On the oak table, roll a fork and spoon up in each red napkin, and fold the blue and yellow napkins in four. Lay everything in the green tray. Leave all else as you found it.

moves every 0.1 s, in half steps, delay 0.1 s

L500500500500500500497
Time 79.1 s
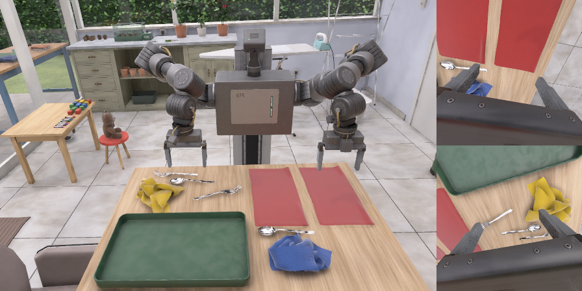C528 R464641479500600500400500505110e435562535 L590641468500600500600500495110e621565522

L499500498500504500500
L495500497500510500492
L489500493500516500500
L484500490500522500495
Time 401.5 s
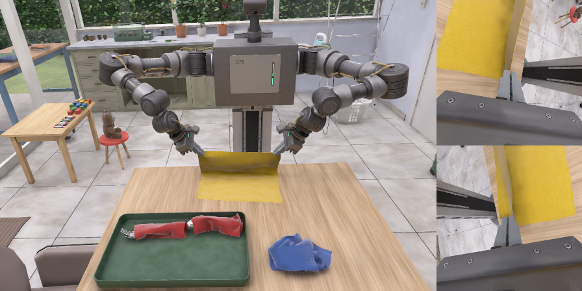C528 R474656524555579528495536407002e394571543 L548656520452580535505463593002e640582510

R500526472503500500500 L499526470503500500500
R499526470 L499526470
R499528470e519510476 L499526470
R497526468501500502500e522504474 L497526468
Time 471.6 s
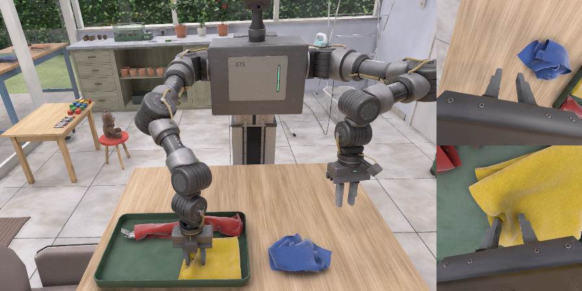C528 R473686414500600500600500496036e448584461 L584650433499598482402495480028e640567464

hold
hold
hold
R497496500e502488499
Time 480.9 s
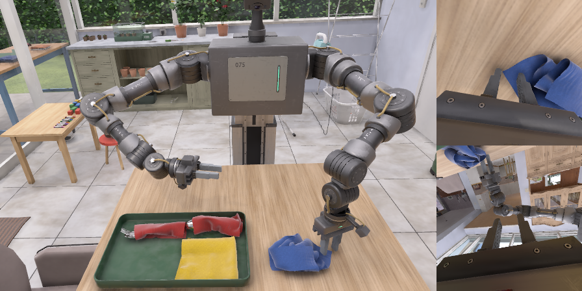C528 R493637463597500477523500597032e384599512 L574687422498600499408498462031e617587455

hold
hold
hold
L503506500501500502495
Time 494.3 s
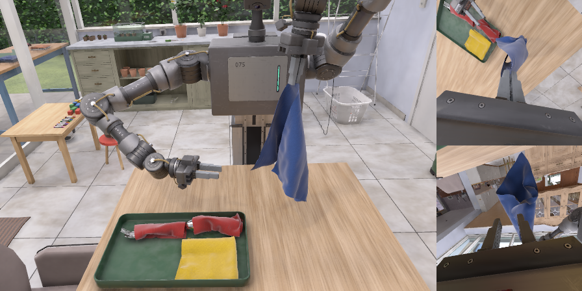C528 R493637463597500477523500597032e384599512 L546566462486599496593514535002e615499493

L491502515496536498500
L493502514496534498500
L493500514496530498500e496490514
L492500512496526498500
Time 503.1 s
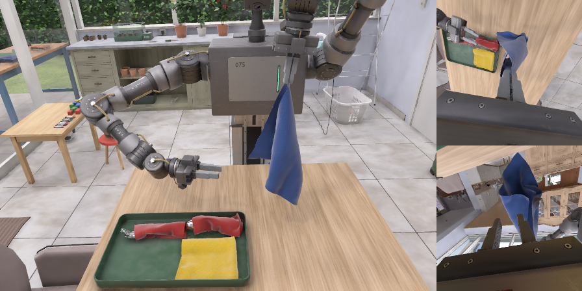C528 R493637463597500477523500597032e384599512 L543566466487599496599513498002e613496496

hold
hold
hold
hold
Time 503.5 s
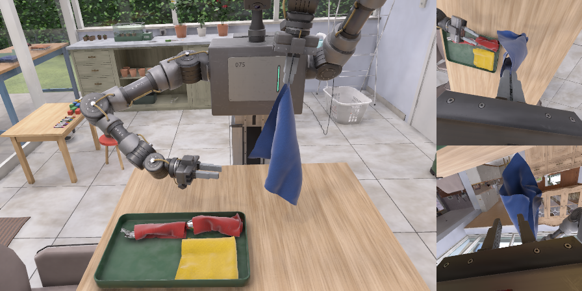C528 R493637463597500477523500597032e384599512 L543566466487599496599513498002e613496496

hold
hold
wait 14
R503498510500496500500
R507494521500494500503
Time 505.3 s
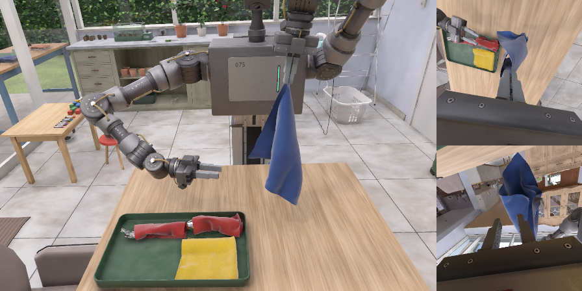C528 R493637463597500477523500597032e384599512 L543566466487599496599513498002e613496496

R511492532500492500500
R516490538500492500505
R523490541500490500500
R526490538500488500500
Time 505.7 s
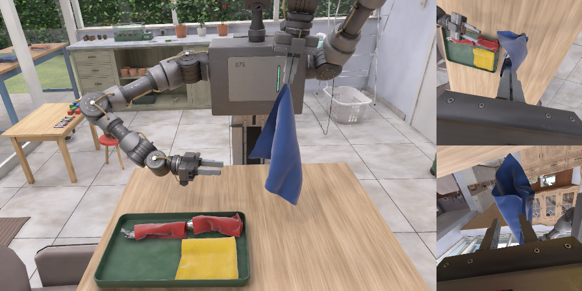C528 R495636468598500482518500598037e383598513 L543566466487599496599513498002e613496496

R531492534500488500500
R533492530500488500503e511498478
R539492525500490500500
R539494519500494500500
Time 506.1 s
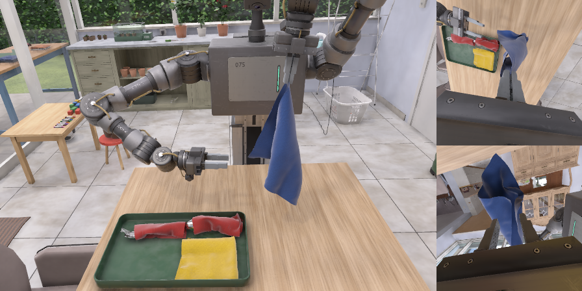C528 R501634475599500489511500599040e384598511 L543566466487599496599513498002e613496496

R541496515500494500500
R539496512
R532498507500496500500
R522500505
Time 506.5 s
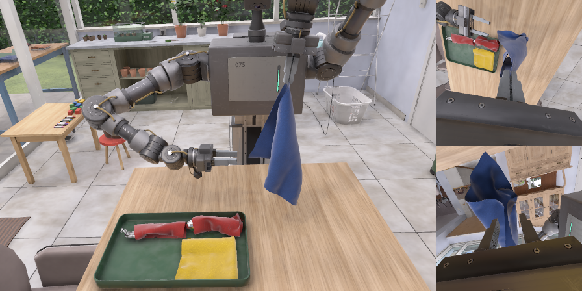C528 R508633479600500494506501600040e388600506 L543566466487599496599513498002e613496496

hold
R503498500
hold
hold
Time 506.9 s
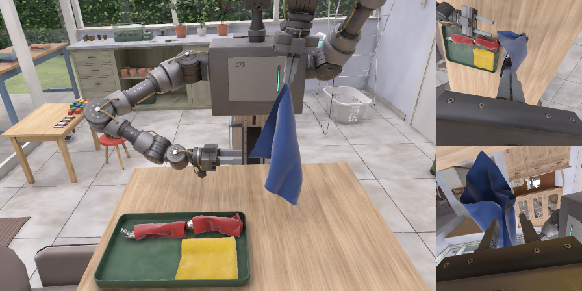C528 R511633479600500494506500600040e389601504 L543566466487599496599513498002e613496496

hold
R507500499
R514500501
R521500501
R527500501500500500497
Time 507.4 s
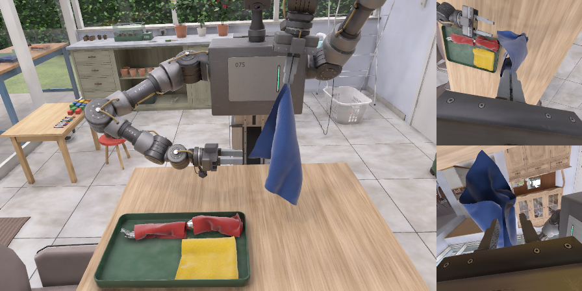C528 R513633479600500494506500600040e390602503 L543566466487599496599513498002e613496496

R533500499
R533500499
R530500499e522506474
R526500500e521506478
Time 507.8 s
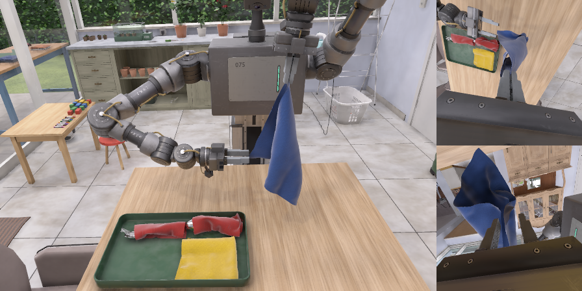C528 R518633479600500494506500600037e394604499 L543566466487599496599513498002e613496496

R521500501
R514500501
hold
R502500499
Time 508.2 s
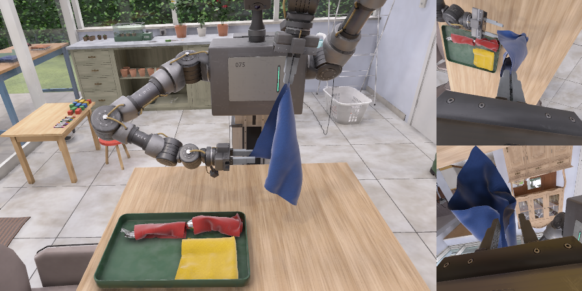C528 R523633479600500494506500600037e397606496 L543566466487599496599513498002e613496496

hold
R500500500500500500494
hold
R500500500500500500494
hold
R500500500500500500494
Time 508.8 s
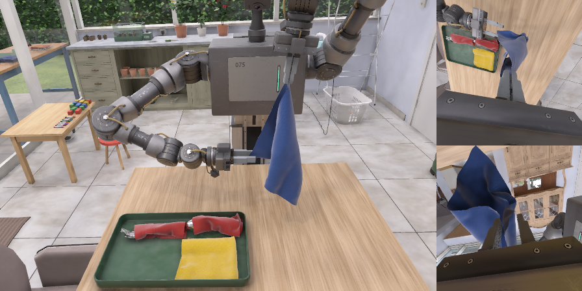C528 R523633479600500494506500600031e397606496 L543566466487599496599513498002e613496496

hold
R500500500500500500494
hold
R500500500500500500494
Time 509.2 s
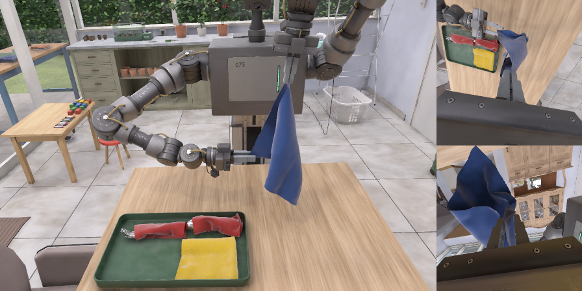C528 R523633479600500494506500600019e397606496 L543566466487599496599513498002e613496496

hold
R500500500500500500496
hold
R500500500500500500497
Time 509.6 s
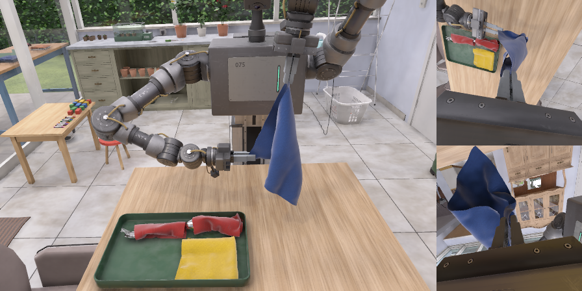C528 R523633479600500494506500600007e397606496 L543566466487599496599513498002e613496496

hold
R500500500500500500497
hold
hold
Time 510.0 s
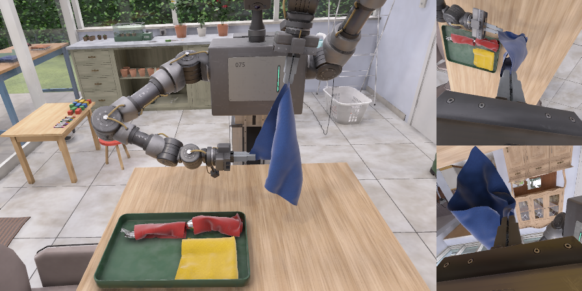C528 R523633479600500494506500600002e397606496 L543566466487599496599513498002e613496496

R500500500500500500504
hold
hold
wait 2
R496500495501500504500 L507500496501496502500
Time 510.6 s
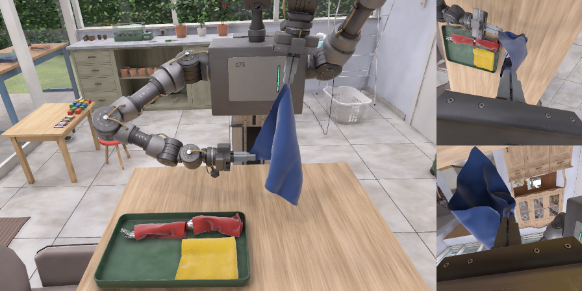C528 R523633479600500494506500600002e397606496 L543566466487599496599513498002e613496496

R494498492501500507500 L515500493504492502500
R493492485500500510500 L524500488505486503500
R494486484502500512500 L530502483508482504500
R495482478501500514500 L534502482508480504500
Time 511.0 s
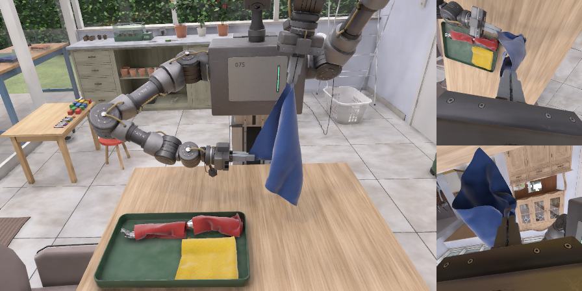C528 R522633477600505494506500600002e397603495 L546566465485599497599515505002e616497495

R494480477501500517500 L536502481509478505500
R495478475501498517500 L537502482508478504500
R496478477501500517500 L539504481508478504500
R498476478501500517500 L537506479508476504500
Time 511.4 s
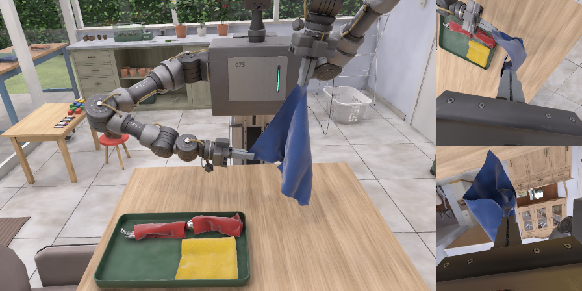C528 R521629473599516495505500600002e396595493 L554567461483598501596517521002e622500494

R498478478501500517500 L537506479508476506500
R499476477501500517500 L537506479508476506500
R500476474501500517500 L539508481509478505500
R501476476501500517500 L539508481508478504500
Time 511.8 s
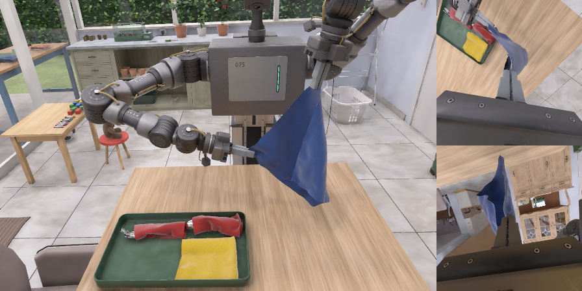C528 R521624468596527494506500600002e396585490 L561568457478597504591519537002e629504493

R501478476501500517500e515446480 L536510481508478504500
R502476477500500516500e516444482 L536510481508476504500
R504476476500500516500 L537510479509476505500
R505476475501500517500 L539510481509476505500
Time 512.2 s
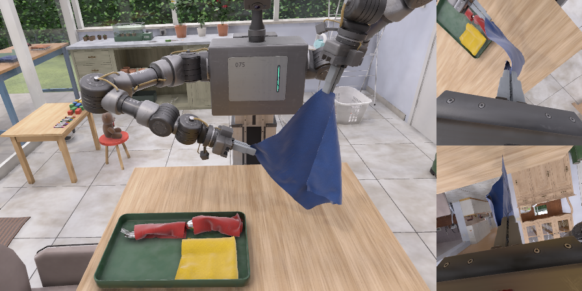C528 R521619464593538495506500600002e399575486 L569570453475597506583519552002e635508492

R506476476501500517500 L539512481509478505500
R506476476501500517500 L536514481508478504500
R506478476501500517500 L537516479508476504500
R508476475501500517500 L536516481508476504500
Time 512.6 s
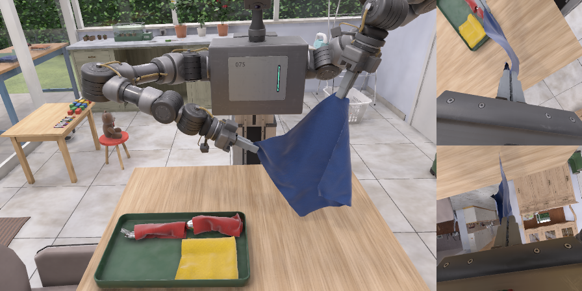C528 R522615459588548495505500600002e403565483 L576573449470595508574518565002e641512492

R511476475501500517500 L539516481508478506500
R511476475501500517500 L537516479508478506500
R511478475500500516500 L537516479508476504500
R512476477500500516500 L536518481508476504500
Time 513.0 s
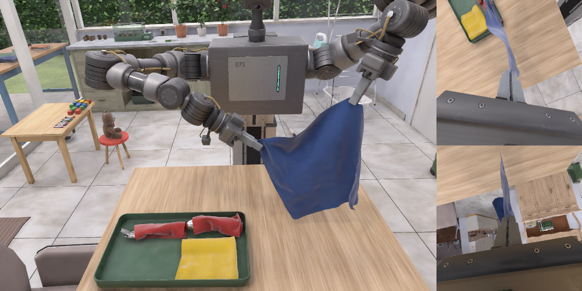C528 R524610454581558496505500600002e409555480 L584576446465593508562517577002e647516492

R512478477503500516500 L536518481508478504500
R514476476501500517500 L537520482509478505500
R517478473501500517500 L539520481509476505500
R518476475501500517500 L537522479509476505500
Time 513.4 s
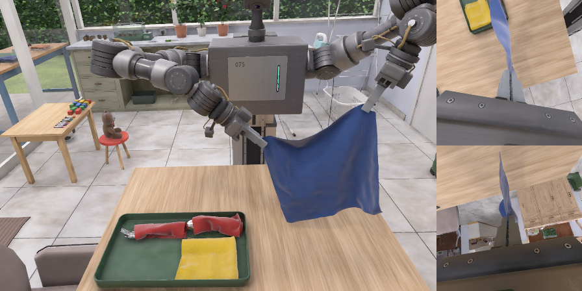C528 R527606449575567496505500600002e417547477 L591580442461592508548513587002e651521492

R519478476501500517500 L537522479508478504500
R518476475500500516500 L536524481508478504500
R518478475500500516500e556454495 L536522481507476505500
R521478475501500517500 L539524481507476505500
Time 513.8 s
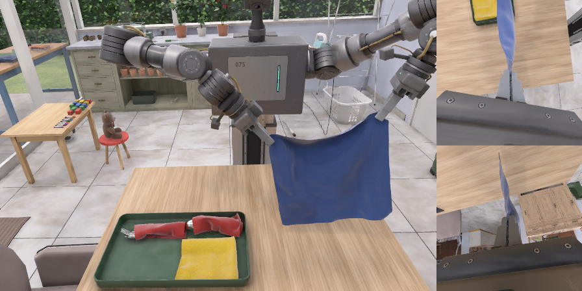C528 R531601444567574497505500600002e427538475 L599584438457590507534509594002e655526492

R524478475501500517500 L539526481509476505500
R526478476501500517500 L539526481509478505500
R524480475500502516500 L536526481508478504500
R522482477501502514500 L532524482507480502500e514516504
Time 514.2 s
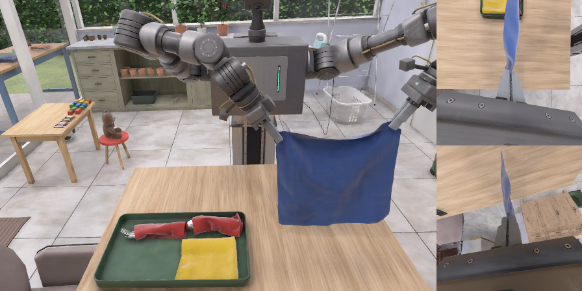C528 R536597439557582497505500600002e439530474 L607589434453588505518504598002e659531492

R519484482500500513500 L527522485505482503500e511512504
R515486487500500510500 L519516489505486503500
R512490490499500506500 L515512493504490502500
R505496493500500503500
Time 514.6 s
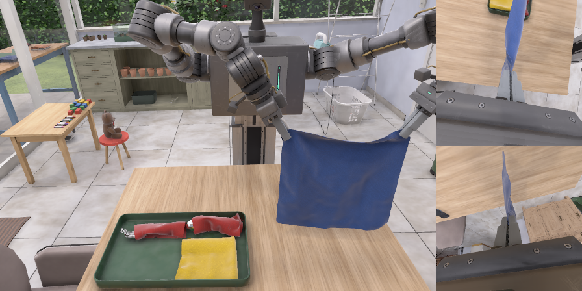C528 R540594436551586497506500600002e450525474 L612593432450587503507500600002e662534493

L502502499500498500500
hold
hold
hold
